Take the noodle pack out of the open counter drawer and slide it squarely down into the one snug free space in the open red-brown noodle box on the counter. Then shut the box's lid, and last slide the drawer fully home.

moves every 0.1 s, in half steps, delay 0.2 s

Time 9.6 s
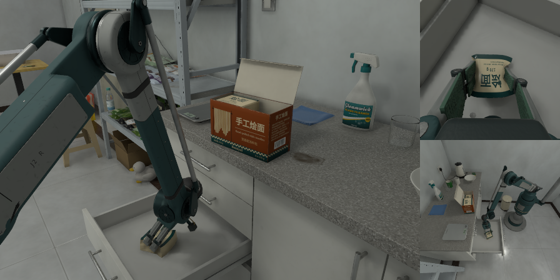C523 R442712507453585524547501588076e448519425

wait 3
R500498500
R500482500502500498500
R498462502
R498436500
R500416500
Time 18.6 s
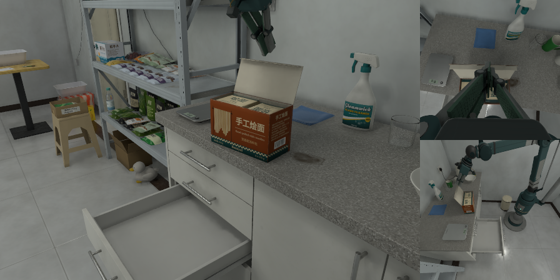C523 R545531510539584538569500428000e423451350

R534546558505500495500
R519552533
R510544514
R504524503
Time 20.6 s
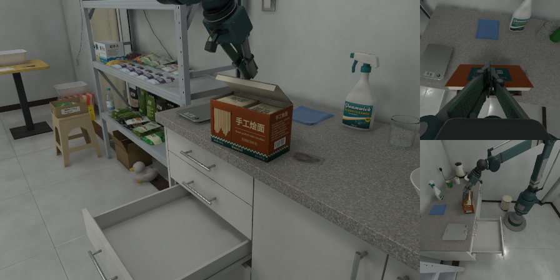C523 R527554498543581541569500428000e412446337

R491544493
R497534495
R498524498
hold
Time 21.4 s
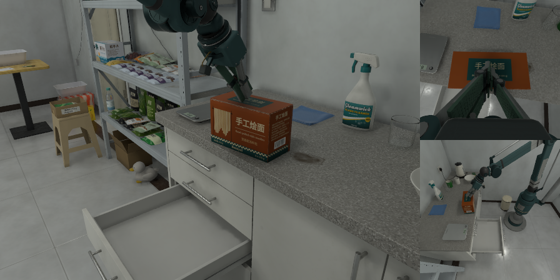C523 R524565496542582540569500428000e413446339

R473466502
R445472502
R424490505
R406506504
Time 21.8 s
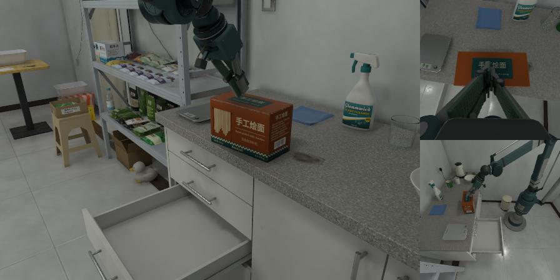C523 R518561496541582540569500428000e410445336

R400524503
R402544506
R410556505
R415564503
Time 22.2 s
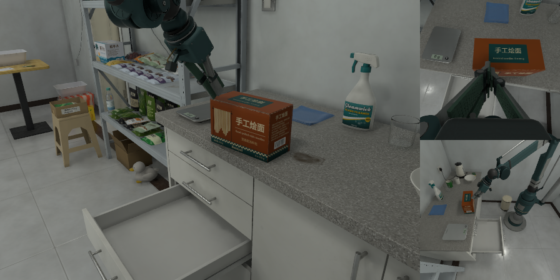C523 R497565497543581540569499428000e404444331

R415568501
R417570504
R419570504
R419570504
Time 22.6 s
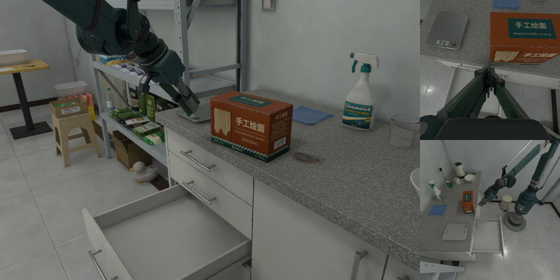C523 R478580497543581540569499428000e402444334

R419570504
R419568504
R419570504
R419570504497500506500
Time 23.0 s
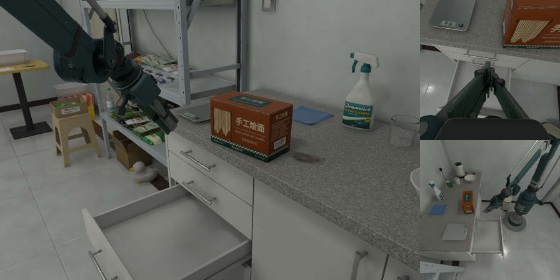C523 R460595498543580541569499428000e400446341

R419570504497502506500
R419568504497504504500
R418568506
R418568506497504506500
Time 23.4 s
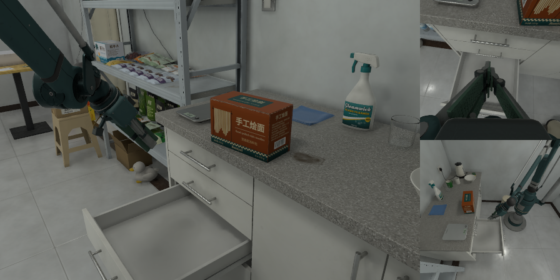C523 R441611499544580540568500426000e397449352

R419570504
R418570506495504503500
R418570506495504503500
R418568506497504506500
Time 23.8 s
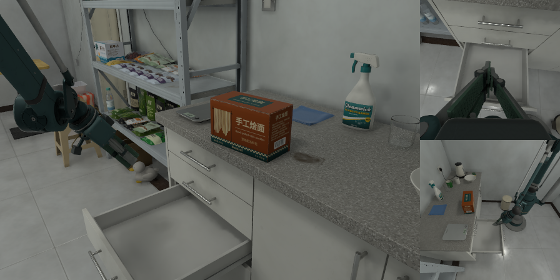C523 R423626500545581539565500424000e391454366

R419568504497504506500
R418570506495504503500
R418568506497504504500
R418568506497504504500
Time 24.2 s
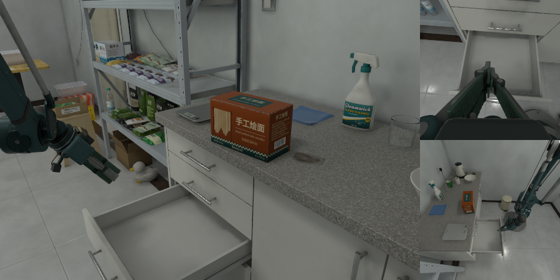C523 R405642500546581537563500422000e383461381

R418570506497504504500
R418570508495504505500
R418568506495504505500
R418568506497504504500
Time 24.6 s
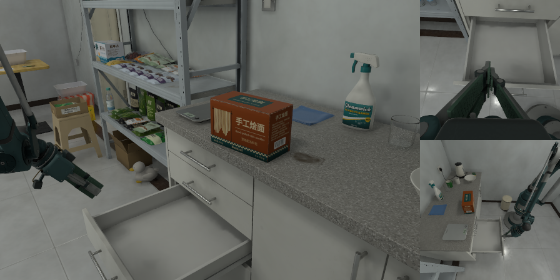C523 R387657501547581535560500420000e371472394

R420570504
R422576505
R431580504
R443588504
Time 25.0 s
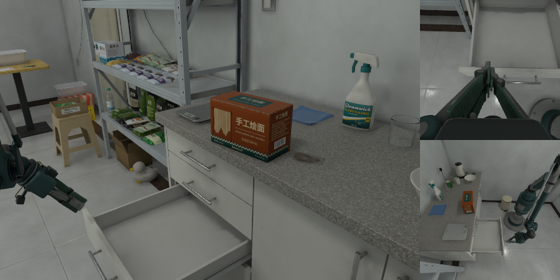C523 R369673502547581535559500419000e358484405

R461592502
R485590506
R507578509
R526554518
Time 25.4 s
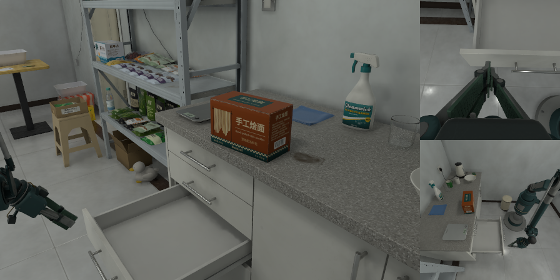C523 R360693503547581535559500419000e348501417

R537528526
R540510528
R542502529
R550498534
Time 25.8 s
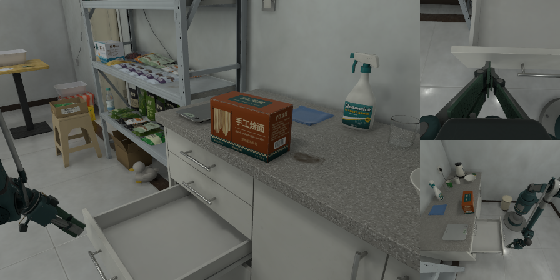C523 R367702508546582534559500419000e352508424

R564500544
R575500552
R584500559
R590500564
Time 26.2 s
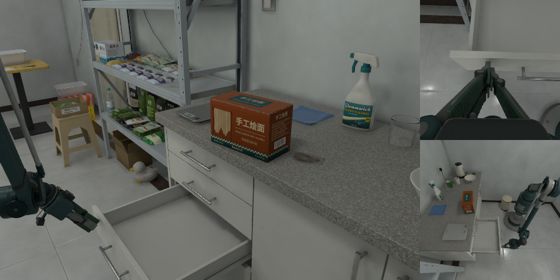C523 R380701517546583533559500419000e362508427

R591500564
R590500562
R590500562
R590500562
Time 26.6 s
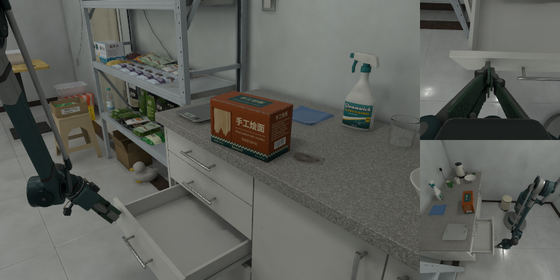C523 R399702531545583533559500419000e375511432

R590500564
R590500562
R590500562
R590500562
